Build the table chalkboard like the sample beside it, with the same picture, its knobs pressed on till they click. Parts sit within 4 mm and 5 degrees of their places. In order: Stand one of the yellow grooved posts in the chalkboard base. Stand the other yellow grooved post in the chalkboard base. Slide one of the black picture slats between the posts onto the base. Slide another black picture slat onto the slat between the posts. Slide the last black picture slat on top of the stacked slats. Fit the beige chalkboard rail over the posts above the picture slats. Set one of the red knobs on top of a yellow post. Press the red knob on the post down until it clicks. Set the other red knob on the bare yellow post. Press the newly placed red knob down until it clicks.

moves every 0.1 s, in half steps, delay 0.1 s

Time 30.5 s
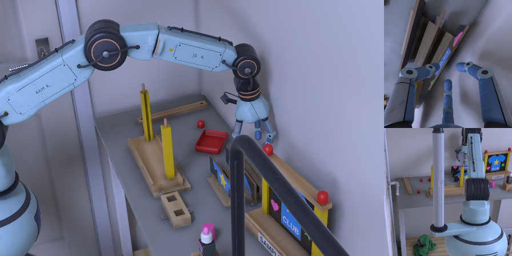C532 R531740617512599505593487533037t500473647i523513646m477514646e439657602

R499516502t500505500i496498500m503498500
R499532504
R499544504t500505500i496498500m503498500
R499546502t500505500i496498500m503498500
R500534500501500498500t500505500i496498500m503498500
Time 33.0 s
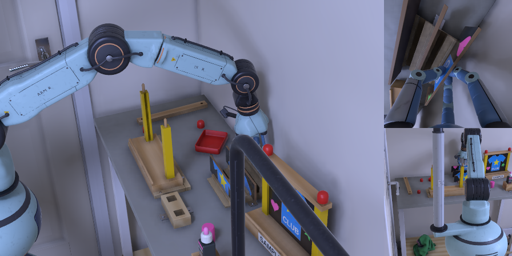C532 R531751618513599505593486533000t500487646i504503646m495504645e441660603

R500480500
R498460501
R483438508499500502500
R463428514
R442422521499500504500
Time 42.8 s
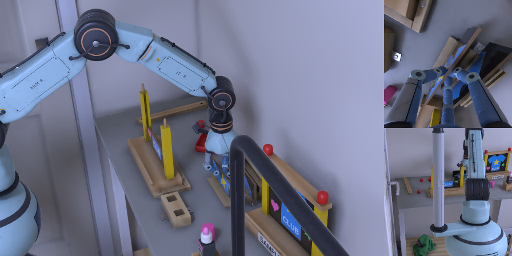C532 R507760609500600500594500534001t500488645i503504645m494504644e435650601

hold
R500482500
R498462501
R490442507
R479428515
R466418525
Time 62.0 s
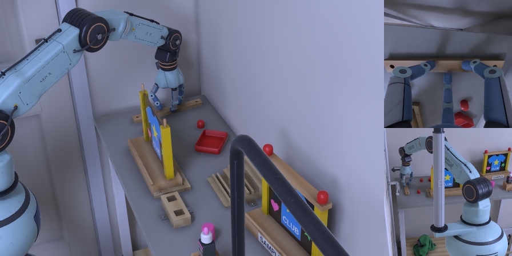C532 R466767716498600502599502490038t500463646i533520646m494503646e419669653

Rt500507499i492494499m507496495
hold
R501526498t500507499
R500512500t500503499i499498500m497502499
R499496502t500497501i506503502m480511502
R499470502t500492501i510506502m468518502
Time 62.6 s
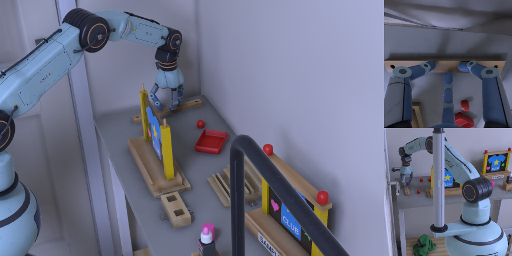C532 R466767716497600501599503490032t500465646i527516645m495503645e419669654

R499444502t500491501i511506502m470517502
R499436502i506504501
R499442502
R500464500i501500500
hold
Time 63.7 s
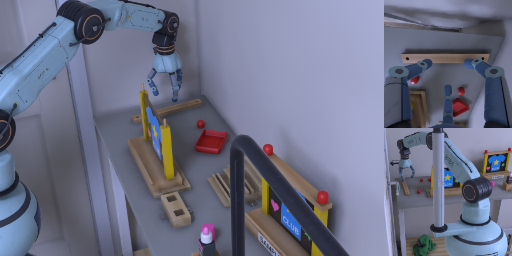C532 R465754718499600500599501490071t500457646i538522647m462522647e416662652

hold
hold
hold
R500520500t500505500i495497500m505497500
R500540500501500498500
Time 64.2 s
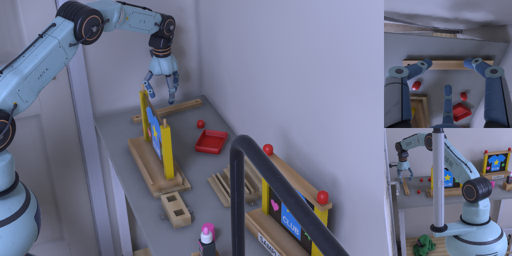C532 R462756720499600500599501490071t500457646i538522647m462522647e415663654

R500554500
R501556498t500505500i495497499m505497499
R501544498t500505500i495497499m505497499
R500526500t500505500i495497500m505497500
R500510500t500505500i496498500m504497500
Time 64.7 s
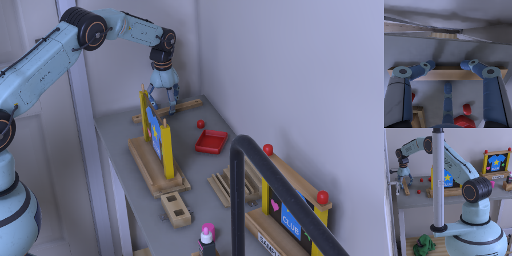C532 R462769720500600500599500490054t500465646i530517646m470518646e417669656

Rt500505500i496498500m504498500
Rt500505500i496498500m504498500
Rt500505500i496498500m504498500
Rt500505500i496498500m504498500
Rt500505500i496498500m504498500
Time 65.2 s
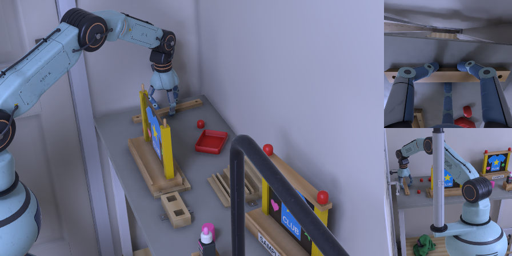C532 R462770719500600500599500490044t500471646i525515646m472516646e417669656

Rt500505500i496498500m504498500
Rt500505500i496498500m504498500
Rt500499500i496498500m499500500
Rt500499500i496497500
Ri495497500
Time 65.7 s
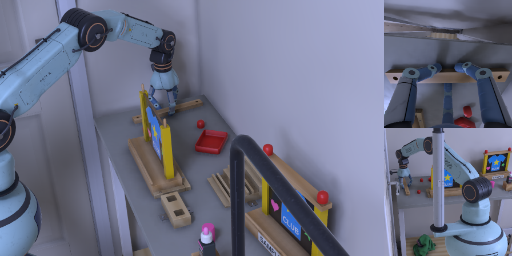C532 R462770719500600500599500490036t500476647i521512647m474515646e417669656

Ri495498500
Ri495497500
Rt500502500i497499499m502499500
Rt500505498i493497496m507497498
Rt500507497i491496495m509495497
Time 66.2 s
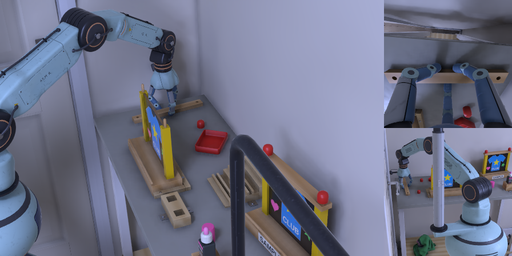C532 R463770720500600501599500490034t500476647i518509647m473515646e416669656

R500498500
R500478500500496500500i493497497m509495497
R504452493500490500500t500503499
R514428475500476500500i494499498
R523420457500460500500
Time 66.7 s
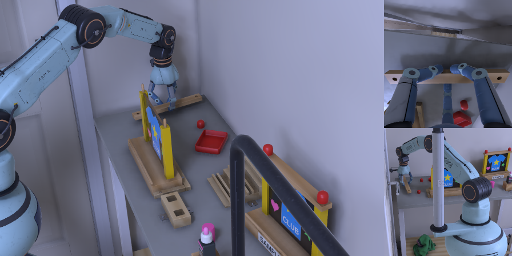C532 R463763718500600500600500496027t500480645i515505644m474514646e416666655

R527422441498446501500
R528428433498440501500
R524434430500438500500
R520440431500434500500i494501498
R514444429498434499500
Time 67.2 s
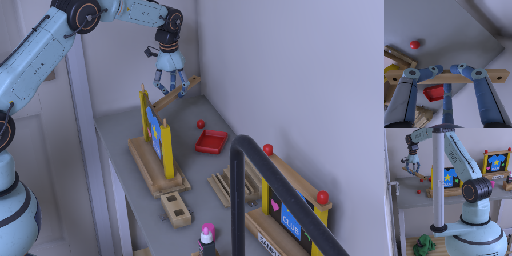C532 R471742700499600501585500552027t500480645i514505644m474515646e415648640

R513446427498434499500
R507446425500436500500
R502446421499436502500
R498444414498438501500m509495497
R495444411498444499500
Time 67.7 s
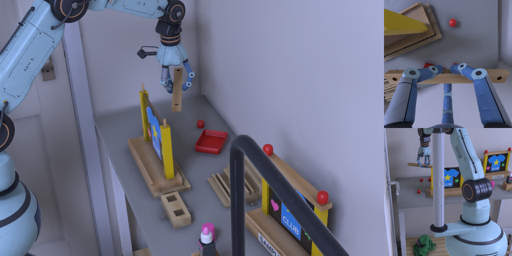C532 R472728681499600501546500589027t500481645i514505644m474515646e412636629

R486446411498454499500
R478448410498468501500
R472452411498484501500
R467456411
R459460413
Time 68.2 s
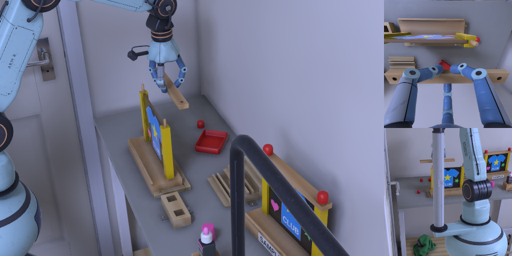C532 R467715656499600500517500599027t500481645i514505644m473514646e401623613

R454470420
R458490436
R469504456
R485506479
Ri494501498
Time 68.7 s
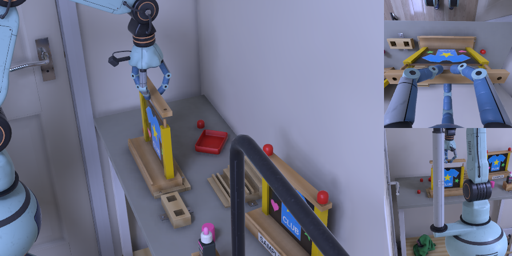C532 R458710639499600500517500599027t500481645i514505644m473514646e387615602

hold
hold
R500500500501500498500
R500504500504502495500
R499508498504502493500
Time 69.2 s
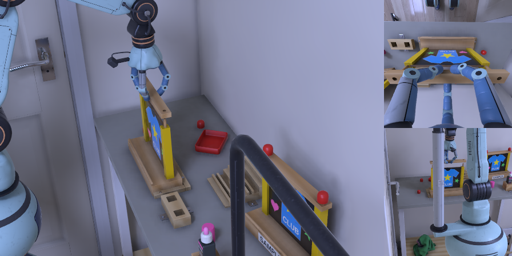C532 R458711639499600500517500599027t500481645i514506644m473514646e387614602

R499510498i494502498
R500512500
R502512501
R500510500i495499498
R500508500
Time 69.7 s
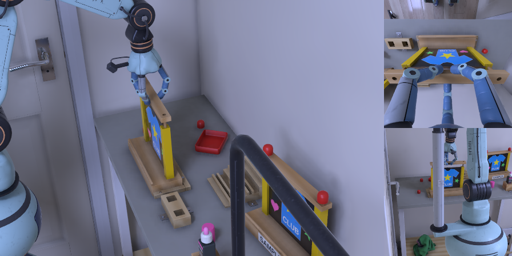C532 R458714639502600502518498598027t500481645i514506644m473514646e386614602

R500506500
hold
hold
R500500500
R500508500
R500518500
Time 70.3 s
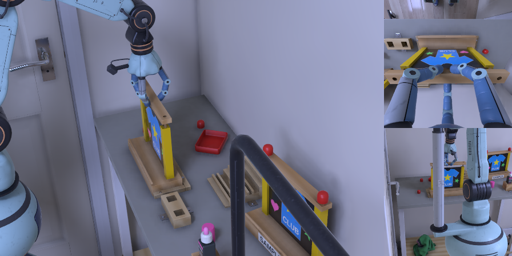C532 R458715639502600502518498598027t500481645i514505644m473514646e387614602

R500522500
R498522499
Ri494500498
R500504500
hold
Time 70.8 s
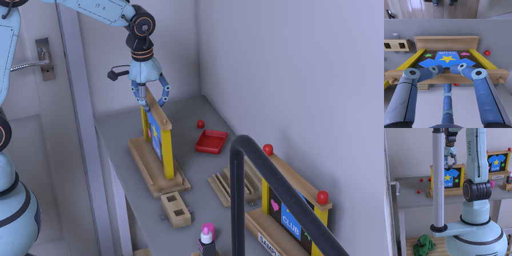C532 R457720639502600502518498598027t500481645i514505644m473514646e388615603

hold
Ri496500499m507496498
Rt500501500i499500500m502499500
R500498500t500499500i501501500m499501500
Rt500497500i503502500m497502500
Rt500496500i503502500
hold
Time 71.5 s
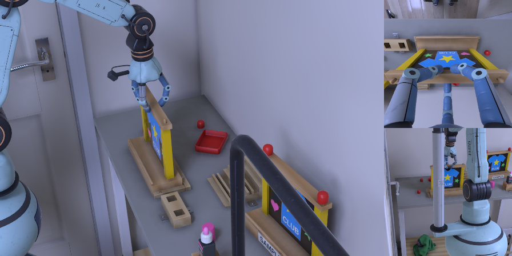C532 R457720639502600502518498598031t500479645i516506645m471516647e388615603

Rt500496501i507505501m500500499
Rt500496501i507506501m503499500
Rt500496501i506506501m505498500
Rt500497501i504504501
hold
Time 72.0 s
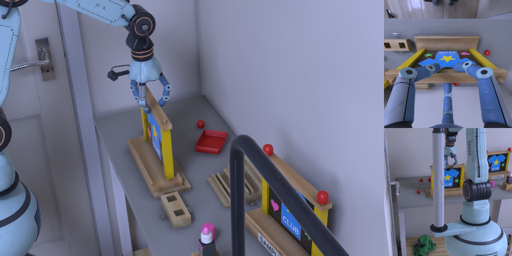C532 R457720639502600502518498598040t500473646i523512646m473515646e388615603

hold
hold
R500478500t500496500i503502500m498501500
R498454506
R493442531
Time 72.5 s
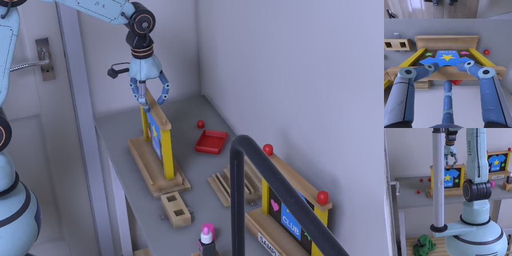C532 R458716639502600502518498598043t500470646i526514646m474515646e388615602

R490438557
R485444579
R483452593i500501500
R482470599
R481490603499500502500
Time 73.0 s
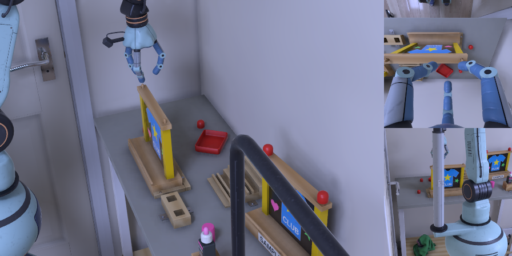C532 R454702658502600501518498598047t500468646i527516646m473516646e386614604

R482522599
R485548589
R487572573501500502500
R490586555
R492596541
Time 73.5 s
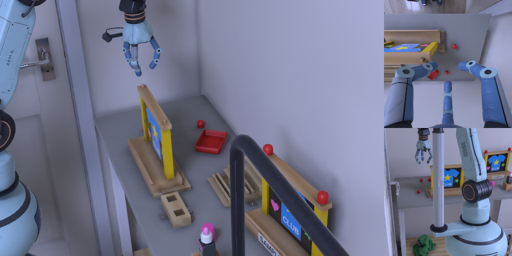C532 R449713681501600500518500598047t500468646i527516646m473516646e394621618

R493602531
R496604522
R498604514500500500500
R499604510
R498600506499500502500
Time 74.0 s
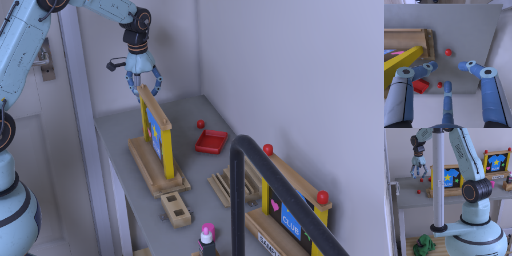C532 R448744688500600500518500598047t500468646i527516646m473516646e404632632

R499584502
R500562500
R500534500
hold
hold
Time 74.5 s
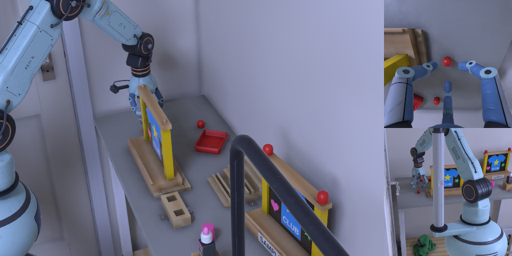C532 R448758689499600500518501598047t500468646i527516646m473516646e408638637

hold
R497516497502500501500t500504500i496498500m504498500
R497532497
R499544498t500504500
R500546500t500504500i497498500m504498500
R498536499t500504500i497498500m504498500
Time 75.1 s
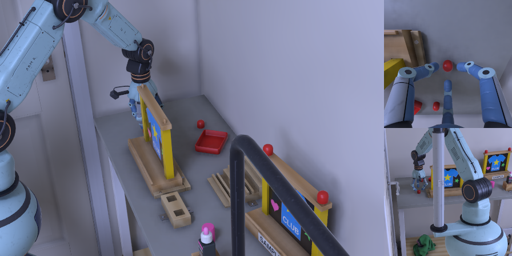C532 R447764688499600500518500598040t500472646i524514646m476514646e410641638

R500520500t500504500i497498500m504498500
Rt500504500i497498500m504498500
Rt500504500i497498500m504498500
R500500500t500504500i497498500m504498500
Rt500504500i496498500m504498500
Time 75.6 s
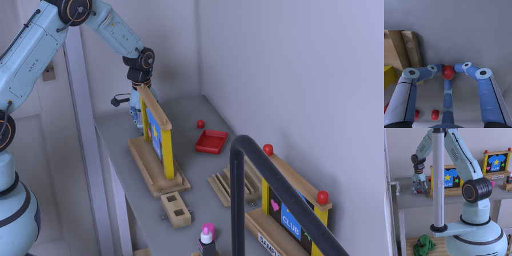C532 R447769688499600500518500598029t500478646i520512646m481511646e411644640

Rt500504500i496498500m504497500
Rt500504500i496498500m504497500
Rt500501500i499499500m501499500
Rt500504498i494496497m506497497
R500496500t500508496i489493494m511494494
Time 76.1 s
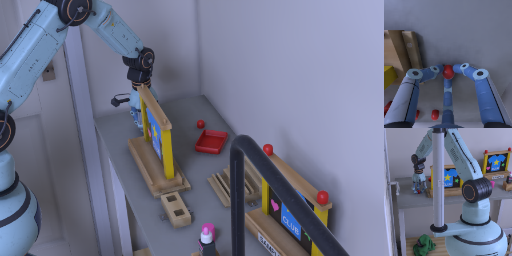C532 R447769688499600500518500598022t500481647i517510647m484509647e411643640

R500472500500502500500t500511495i487492493m514492492
R500444500500504500500t500510495
R501418498500510500500m512493493
R501398496500518500500
R500390492500524500500
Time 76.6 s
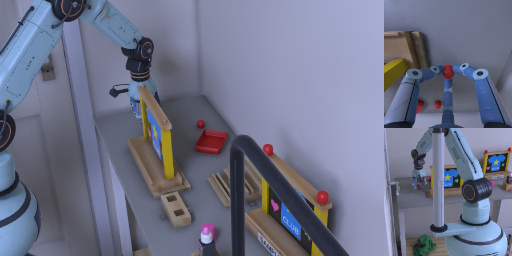C532 R447758688500600501522499598019t500482646i516509646m486509646e408638636

R501390488500526500500
R503392482499528502500
R505392476499528502500
R505394468498528501500
R506400456498528499500
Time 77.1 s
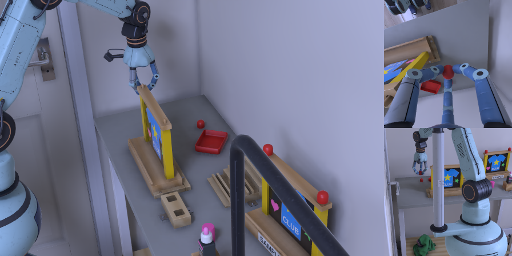C532 R448725683500600501547499588019t500482646i516509646m486509646e397623622

R510412438500526500500
R511432426499522502500
R511468432498516501500
R508502450498510499500
R505510474
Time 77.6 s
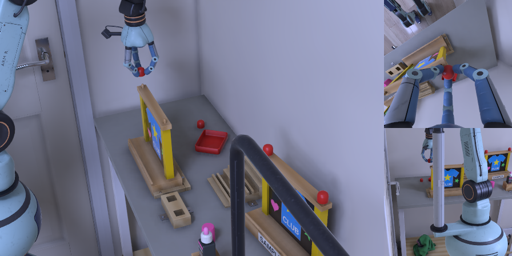C532 R450708668500600501563500578019t500482646i516509646m486509646e391617611

R503504490
hold
hold
R499502502
R500506500
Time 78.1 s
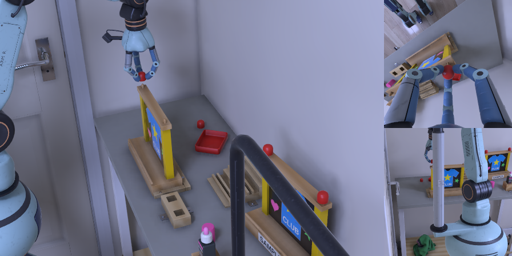C532 R451709664500600500565500576019t500482646i516509646m486509646e390617610

R500510500
R498512499
R498512499
R500510500
R502510501
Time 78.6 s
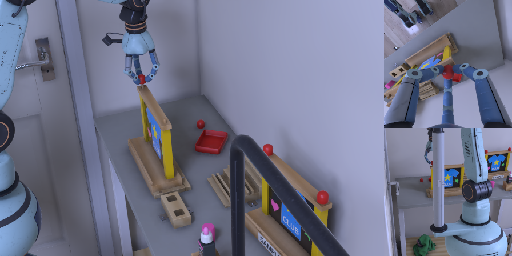C532 R451712664500600500564500576019t500482646i516509646m486509646e391617610

R500510500
R500510500
R500510500
R500508500
hold
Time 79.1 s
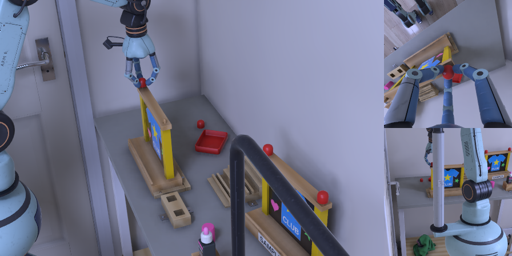C532 R451714664500600500564500576019t500482646i516509646m486509646e391618611

hold
Rt500509496m511494494
Rt500504498i494496497m505497497
Rt500499500i501500500m499500500
Rt500498500i502501500m498501500
Rt500496500i504502500m497502500
Rt500488500i510506500m489506500
Rt500487500i511507500m488507500
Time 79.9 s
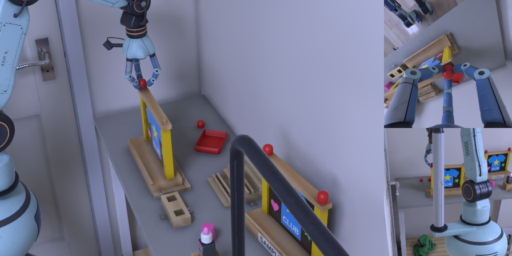C532 R451715664500600500564500576026t500479646i519511646m483510646e391618611

Ri508505500
hold
hold
hold
R500518500499500502500
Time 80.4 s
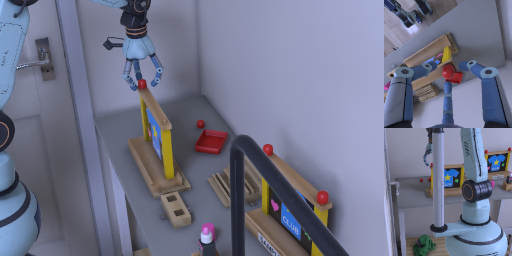C532 R451715664500600500564500576049t500467646i528517646m472516646e391618611

R498546499
R498570499
R500580500
R500570500
R500548500
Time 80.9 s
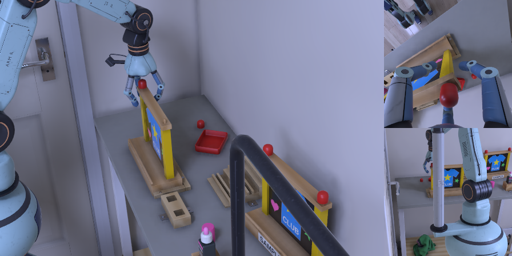C532 R451730664499600500564501576050t500467646i528517646m472517646e396621615

R500528500
R498518499
R498516499
R500516500
R500520500
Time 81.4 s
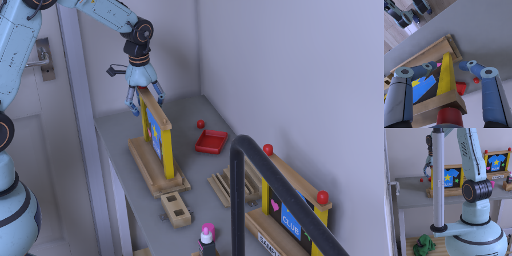C532 R450736664499600500564500576050t500467646i528517646m472517646e399623617

R500522500
R500524500499500502500
hold
hold
R498518499
R498488499t500502500i497498500m503498500
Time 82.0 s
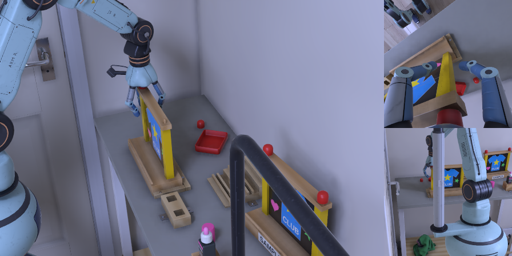C532 R451737665499600500565500576050t500467646i528517646m472517646e399623617

R500452500t500505499i493495498m507496498
R501416502t500501500i498498500m502499500
R499396502i502501501m499501501
R501390502t500498501
R507390504
